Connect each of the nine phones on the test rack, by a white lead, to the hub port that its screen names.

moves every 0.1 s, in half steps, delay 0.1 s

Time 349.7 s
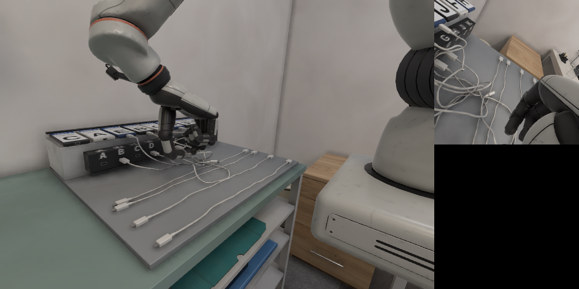C516 R485543376506600503578493562006t524547655i525587656m509562605r486557594l470555584e538419339

R508506517500532500500i501500500
R508506517500532500500
R507504516500532500500
R508504514500530500500i499500500
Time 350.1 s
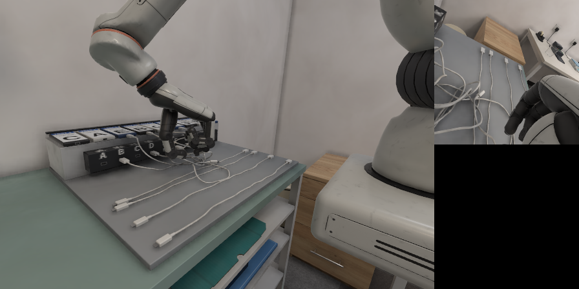C516 R486545379507600502591492541006t524547655i526587656m509562605r486557594l470555584e534422344

R508502512500522500500
R505502506500514500500
R503500503
hold
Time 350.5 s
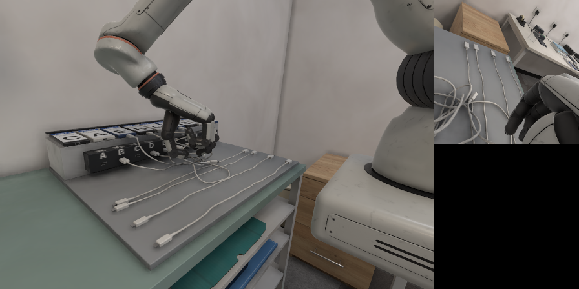C516 R487546381508600501596492527006t524547655i525587656m509562605r486557594l470555584e533424347

hold
hold
R503510500
R504524502
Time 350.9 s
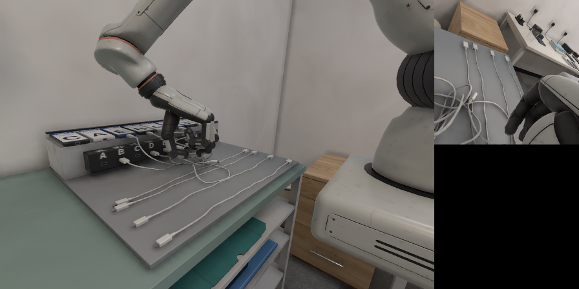C516 R487547381508600501596492527006t524547655i525587656m509562605r486557594l470555584e532425347

R504532502
R504532499
R503524497
R503514500
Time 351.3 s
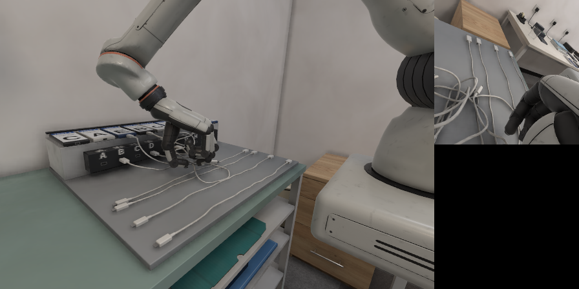C516 R487553381508600501596492527006t524547655i525587656m509562605r486557594l470555584e529427347

hold
hold
R503498500t500503500i500498500
Rt500505500i500495500
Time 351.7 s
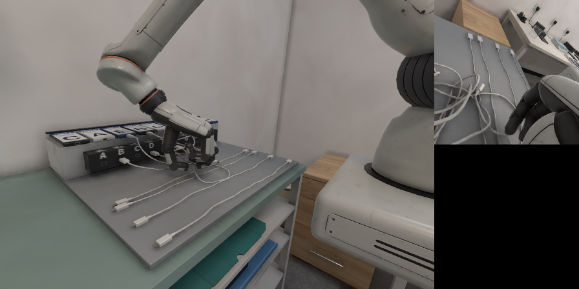C516 R487554381508600501596492527006t524547655i525587656m509562605r486557594l470555584e529428347

hold
Rt500504500i501495500
Ri501495500
Rt500502500i501495500
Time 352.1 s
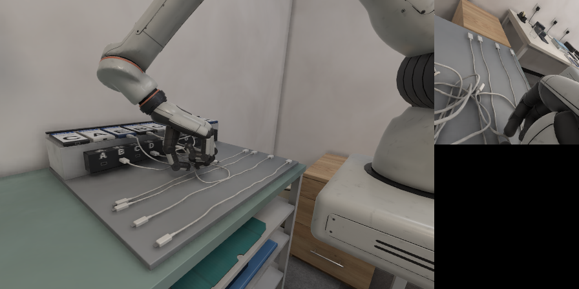C516 R487554381508600501596492527000t524553655i526581657m509562605r486557594l470555584e529428347

Rt500503500i500495500
Rt500504500i500495500
Rt500504500i500495500
Rt500504500i501495499
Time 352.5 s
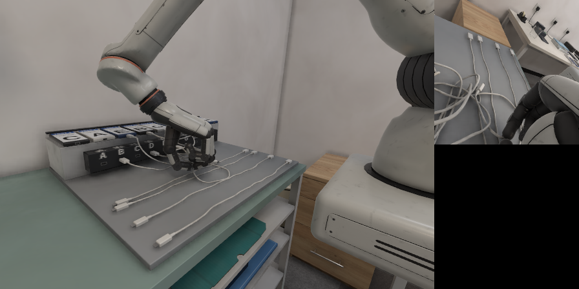C516 R487554381508600501596492527000t524556656i526576658m509562605r486557594l470555584e529428347

Rt500505499i501494498
Rt500506499i501494498
Rt500504497i500495497
Rt501511493i502488493m500500496r500501497l500501497
Rt503518489i504482488r500500496l501501496
Rt503520489i504481488m500500495r500500496
Rm500500495r500500496l501501496
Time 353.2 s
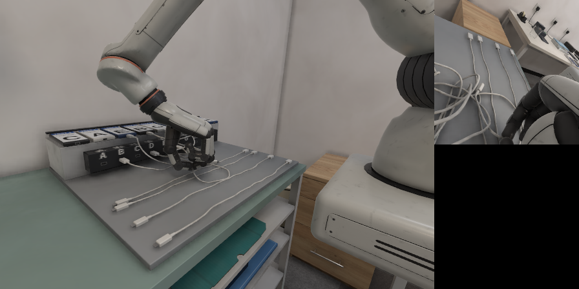C516 R487554381508600501596492527000t524558655i527574657m509562602r486557591l470556582e529428347

Rr500500496
Rm500500496r500501496l501501497
Rm500500496r500501496l500501497
Rm500500496r500501496l500501497
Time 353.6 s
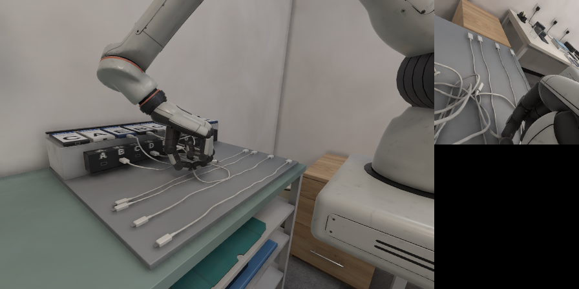C516 R487554381508600501596492527000t524558655i527574657m509562597r486557586l470557578e529428347

Rm500500496r500501496l500501497
R503498497m500500496r499501496l500501497
R502496490m500501497r499501497
R498492480m500501497r499502498l500501498
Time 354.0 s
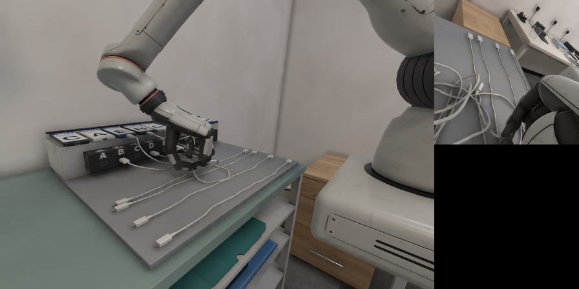C516 R487554381508600501596492527000t524558655i527574657m509562591r486559581l469559573e529428347

R497488467m500502498
R497486459500496500500r500502499
R500488453500486500500
R503490453499476501500
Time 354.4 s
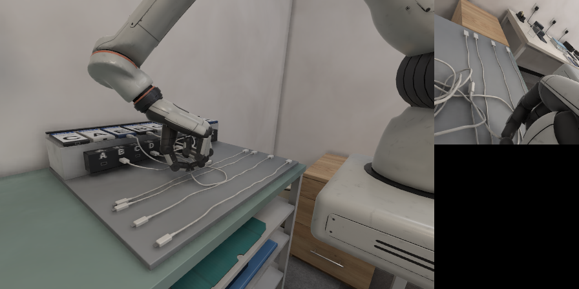C516 R485552373508600502595492530000t524558655i527574657m509564589r486560580l469559572e530426342

R504488452499470501500
R507488452500470500500
R513490458500470500500
R521494464497470500500
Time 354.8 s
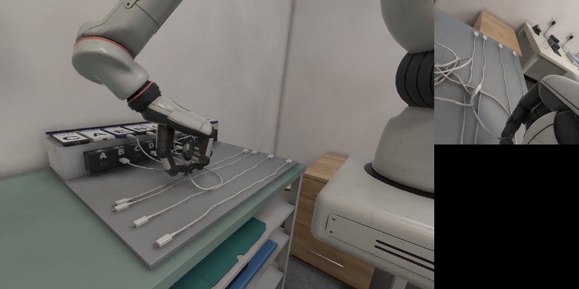C516 R486550364507600503588493547000t525558655i527574657m509564589r486561579l469559572e533422336

R534494469497472500500
R542496475500472500500
R545496477500472500500
R545498477500472500500
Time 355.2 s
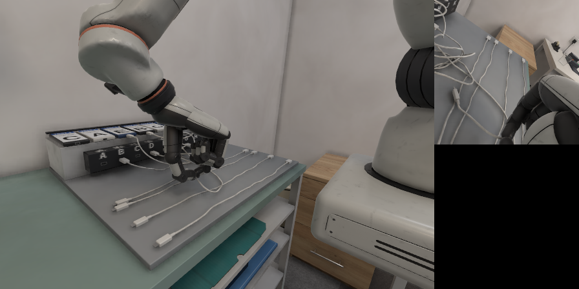C516 R493550356506600504573493568000t525558655i527574657m509564589r486561579l469559572e543415330

R544502483500474500500
R544506492500474500500
R542510501499474499500
R542514504499474499500
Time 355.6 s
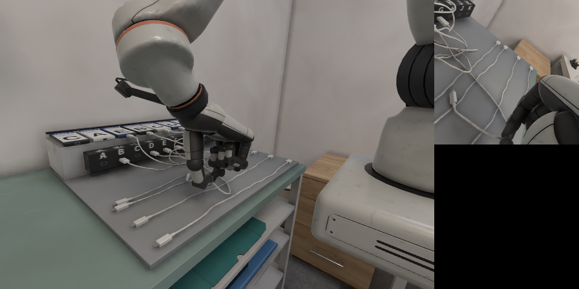C516 R502551353505600505557493582000t525558655i527574657m509564589r486561579l469559572e552410328

R542516507500474500500
R542516507500474500500
R532516505500480500500
R523518504500488500500
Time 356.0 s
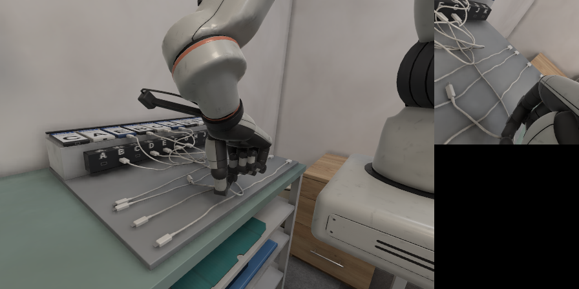C516 R510554354504600505542493590000t525558655i527574657m509564589r486561579l469559572e557408327

R513516502500494500500
R507512502
R504506502t502512492i502489492m500500503r500499502l501499502
R501502501t500499498i500502497m500497509r500498505l501498507
